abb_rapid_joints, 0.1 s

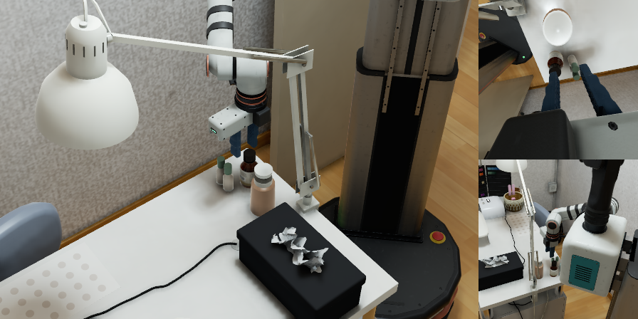R joints -25 70 98 -114 67 139, 288 -353 148, 1 -1 -100, 75 -66 1, 36. Torso joints 923. Camera 1530 -209 1348, -70 -9 -71, -13 99 0
MoveAbsJ [-25.2,69.6,98.0,-114.4,67.4,139.5], vmax, fine, tool0;
g_MoveTo 36.3;
Set_torso [923.1];

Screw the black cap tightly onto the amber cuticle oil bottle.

MoveAbsJ [-18.1,68.3,93.9,-113.5,73.0,135.1], vmax, fine, tool0;
